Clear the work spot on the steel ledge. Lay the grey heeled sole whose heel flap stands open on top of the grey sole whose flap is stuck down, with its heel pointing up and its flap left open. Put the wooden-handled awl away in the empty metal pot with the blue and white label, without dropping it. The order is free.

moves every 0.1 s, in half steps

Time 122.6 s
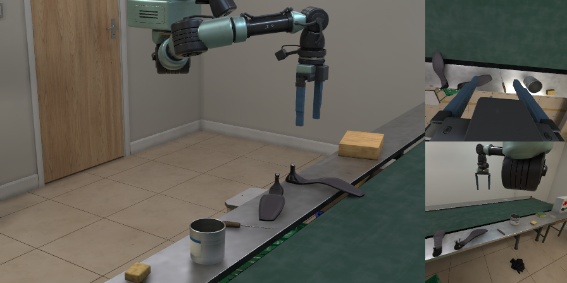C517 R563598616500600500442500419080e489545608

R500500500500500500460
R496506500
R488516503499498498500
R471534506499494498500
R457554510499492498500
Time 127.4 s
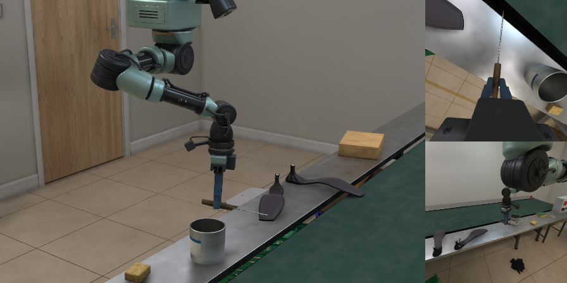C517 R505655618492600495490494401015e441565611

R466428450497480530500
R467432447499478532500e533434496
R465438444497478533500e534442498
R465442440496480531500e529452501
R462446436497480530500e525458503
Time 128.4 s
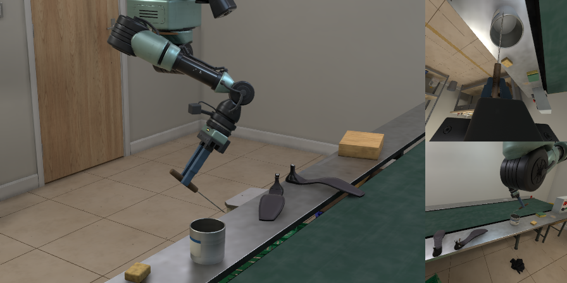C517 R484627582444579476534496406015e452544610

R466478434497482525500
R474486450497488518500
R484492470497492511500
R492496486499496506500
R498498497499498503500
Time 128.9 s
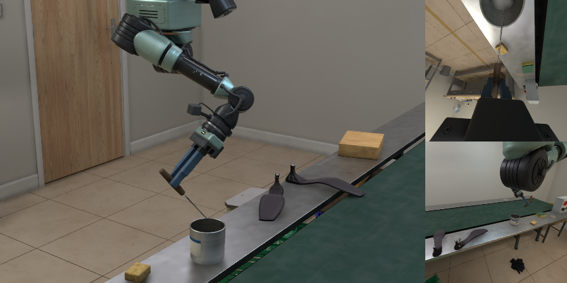C517 R479624573437571470542500409015e455543609

hold
hold
R504512502
R510528505
R518548510499500498500
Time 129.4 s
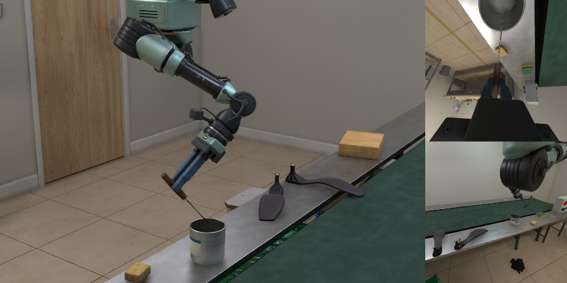C517 R480628574436571470543500410015e456545608

R525564513499498498500e530540484
R527570514e534546483
R526568515e531548485
R518554510e522534491
R511536507501498497500e511522495
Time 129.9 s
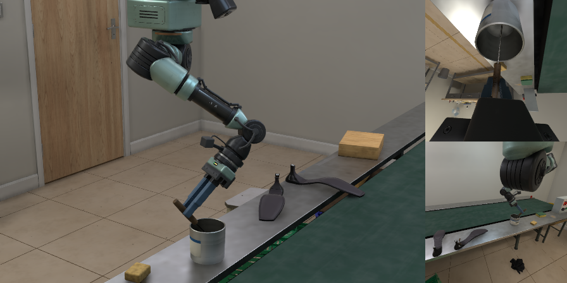C517 R486644577437571469543499410015e464557604

R508524505
R504520502
R503512501
hold
R500500500
hold
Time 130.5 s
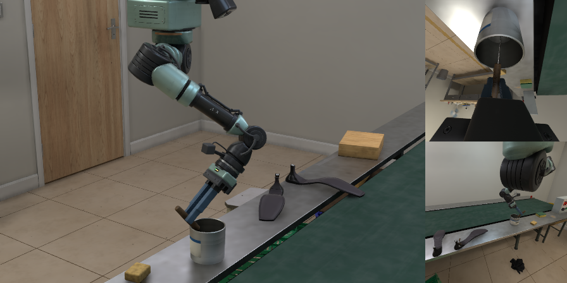C517 R487649577438572469544499410015e465560604

R500500500500500500525
hold
hold
hold
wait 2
R508490505
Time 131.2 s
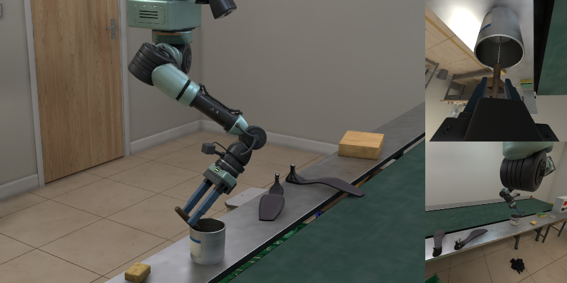C517 R487649577438572469544499410040e465560604

R520480513502500499524
R537476533507494496500
R551476555512488493500
R556486574518484487500e506488501
R555500584523480483500e503494501
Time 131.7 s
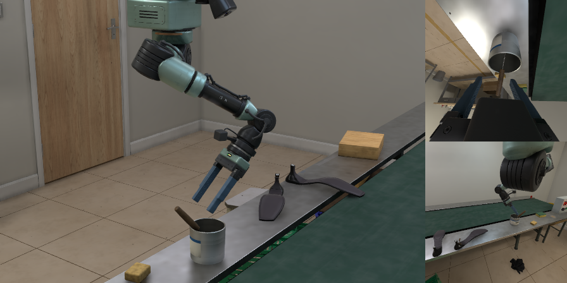C517 R498643589445578471551504414064e467557604

R554508586526480481500e497504499
R555512588526478481500e499514498
R553516589526478481500e503520498
R553518589526478481500e510522496
R555522588526480481500
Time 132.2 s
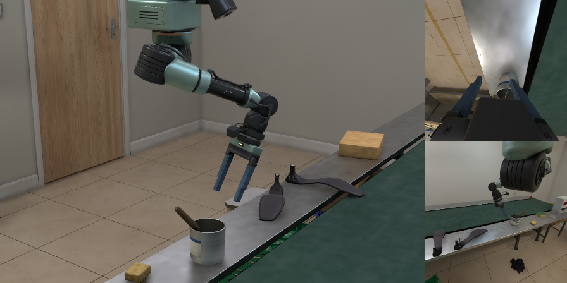C517 R513647614465592482570512429064e468560603

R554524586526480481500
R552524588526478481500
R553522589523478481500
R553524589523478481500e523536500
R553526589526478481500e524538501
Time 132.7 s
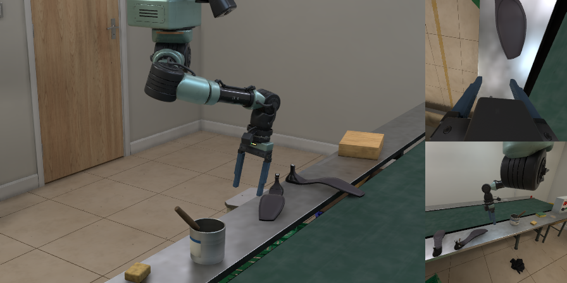C517 R528653638485599499585513448064e475571603

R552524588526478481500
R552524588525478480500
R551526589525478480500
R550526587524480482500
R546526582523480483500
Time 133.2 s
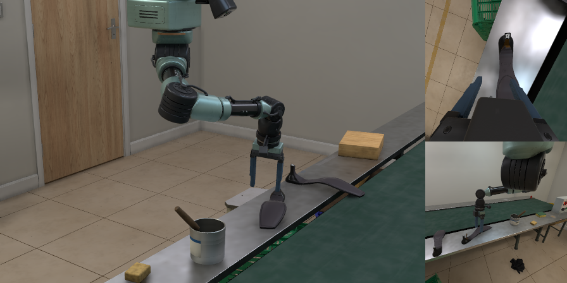C517 R541660661499598519595507468064e483585606

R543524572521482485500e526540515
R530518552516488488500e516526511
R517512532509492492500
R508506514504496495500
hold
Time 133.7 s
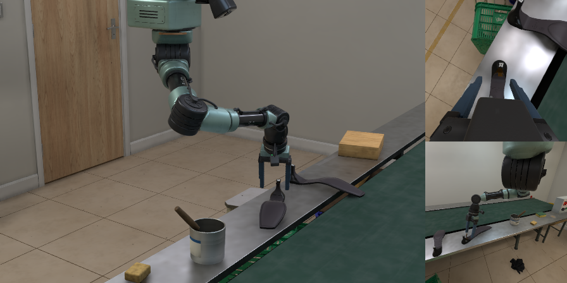C517 R550665675506594533598501481064e487592609

hold
R498498489
R497498476
R498498459
R498498447502500499500
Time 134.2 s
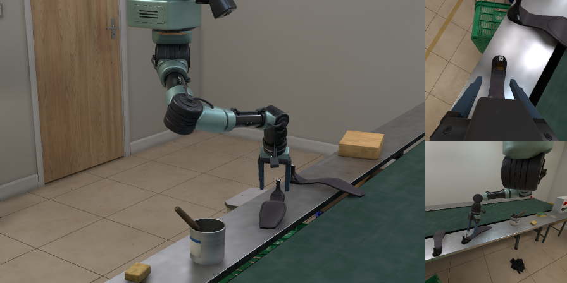C517 R549664670506594533598500481064e484591608

R499498453
R498498471
R499500487
hold
hold
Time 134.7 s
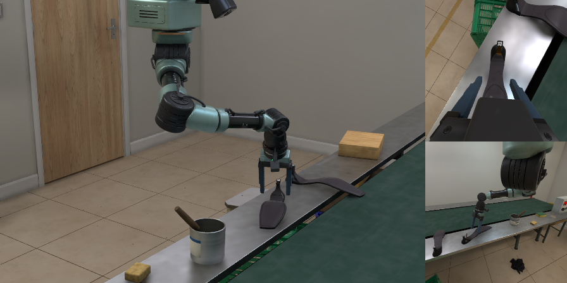C517 R549664663507594534598500481064e479590607

R500500500
hold
R501508502
R500516504
R501526509
R503534512498500501500
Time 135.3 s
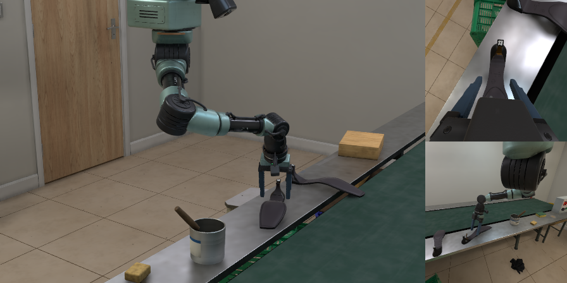C517 R549668665507594534598500481064e480592607

R502532511
R501526509
R503520508
R501516506
hold
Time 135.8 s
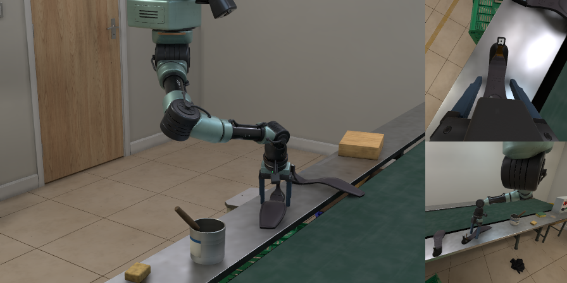C517 R550674667506594533598500481064e483595609

hold
R500500500500500500460
R500500500500500500460
R500500500500500500460
R500500500500500500460
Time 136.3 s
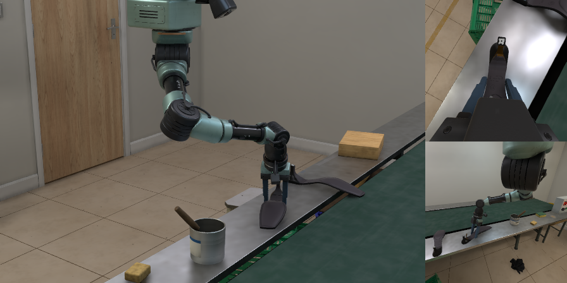C517 R550675667506594533598500481042e483596609

R500500500500500500490
R501500502500500500490
R501500502500500500490
hold
R500500500
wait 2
R500488500500502500500
R504476502500504500500
R513470509500514500500e507488496
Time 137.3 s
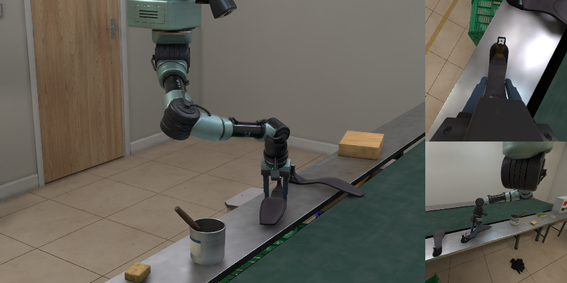C517 R550671667507594533598500478042e483595609

R520470516499524503500e513494499
R526474519499530503500e518500503
R527478524499534503500
R529480524498536501500
R529480524498536501500
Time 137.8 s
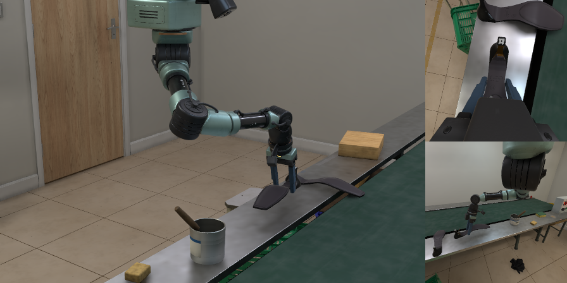C517 R558665673515595528586502449042e488595610

R529482524499534503500
R529484524499534503500
R529486524498536501500
R529488524498536501500
R529490524499536503500
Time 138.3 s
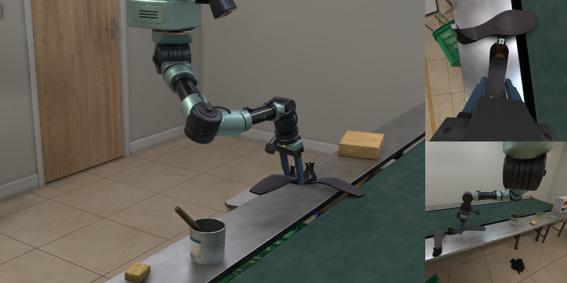C517 R566661680521595521564503423042e497598614

R529492524499536503500
R529494524499536503500e541508524
R530494526498534501500e544506525
R530494526498534501500
R530494526499536503500
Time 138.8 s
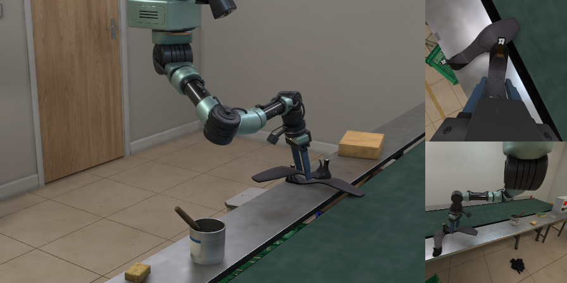C517 R574659687524596512535503406042e509602621

R530496526499536503500
R530496526498534501500
R529496524498534501500
R529498524498536501500
R529500527501536502500
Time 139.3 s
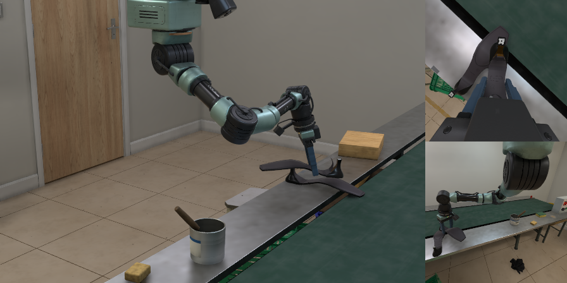C517 R583659694525597502501502400042e520604632

R529500527501536502500e538498542
R529500524498534501500
R529502524498534501500
R528504525499536503500
R527504524499534503500
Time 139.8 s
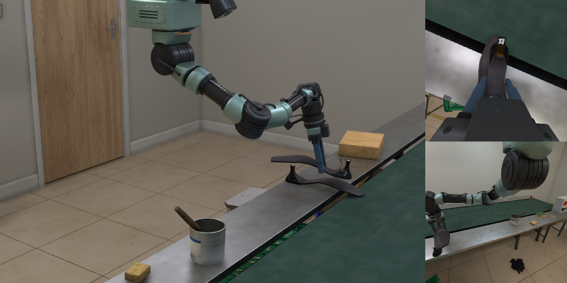C517 R591659701521597493467501406042e530604645

R525506522498532501500
R522508519498528501500
R514508515500520500500
R508504509500512500500
R505500504
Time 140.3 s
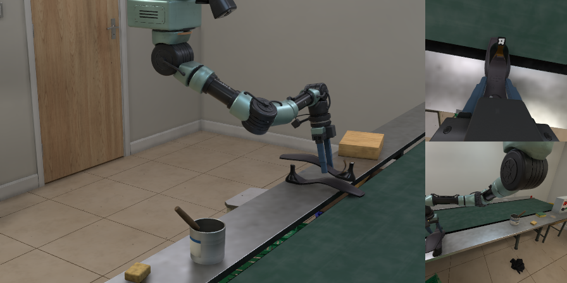C517 R595661705518598488449499414042e535604655

hold
hold
R500500500
R498502501
R498510501
R498516501
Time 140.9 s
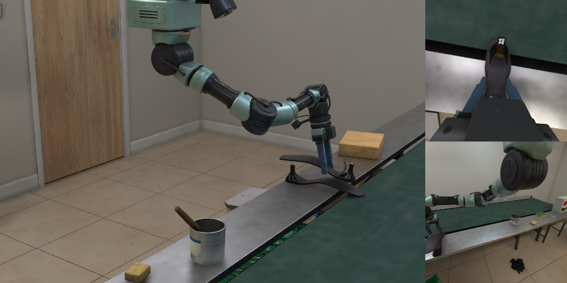C517 R595663705519598488449499414042e535604655

R498520501
R497520499e497504499
R497516499e499502498
R500512500e499502498
hold
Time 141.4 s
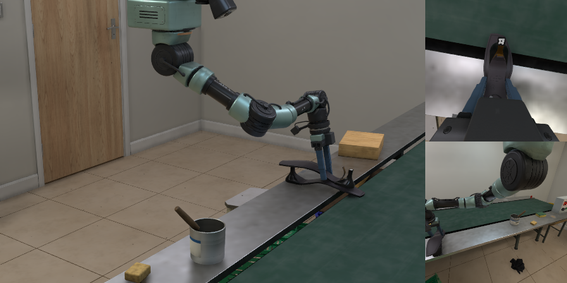C517 R595667705519598488449500414042e534606655

R500502500
hold
hold
R500500500500500500522
hold
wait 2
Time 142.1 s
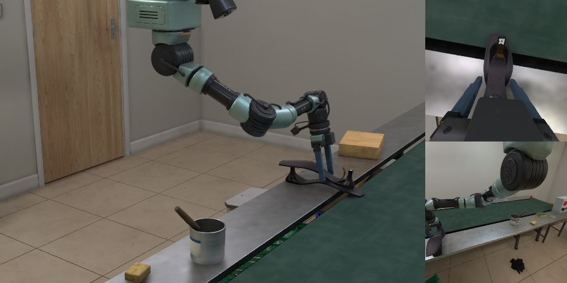C517 R595667705519598488449500414064e534606655

R500494500
R497484502
R492464503500500500516
R485442502
R476424503
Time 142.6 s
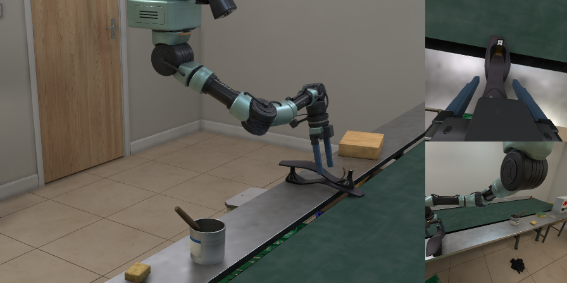C517 R593659706519598489449500414080e535604654

R467414500e509468480
R466414495e514450473
R468422494e515438472
R472440496e513442475
R482460497e508458483
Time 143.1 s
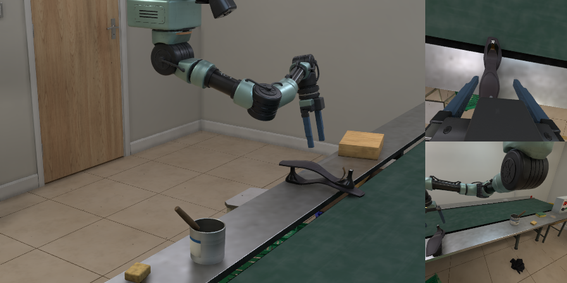C517 R584638705519597488449500414080e538591647

R490478499e505478492
Re502492499
hold
hold
hold
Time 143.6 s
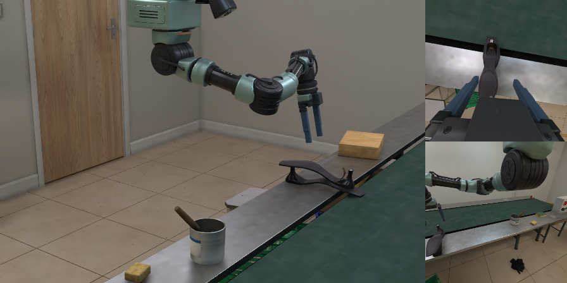C517 R583635705519598488449500414080e538588646

hold
hold
hold
hold
hold
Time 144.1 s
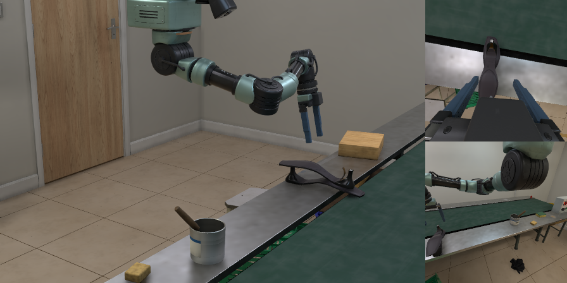C517 R583635705519598488449500414080e538588646

done
